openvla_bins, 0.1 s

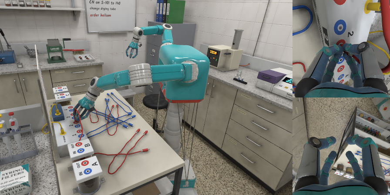R -138 -364 1649, -33 86 39, 9 44 -89, 34, tips 0 -24 124, 24 0 123, 0 24 123, -24 0 123. L -366 112 1007, -54 83 11, -16 3 -99, 4, tips 0 12 121, 3 0 121, 0 -5 122, -15 0 122. Base. Camera 649, 4 -90 -44

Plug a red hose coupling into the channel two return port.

128 128 128 128 128 128 69 128 128 128 128 128 128 128 128 128 128 128 128 128 129 128 127 128 128 0 128 128 127 128 128 127 128 128 126 128 128 127 128 128 128
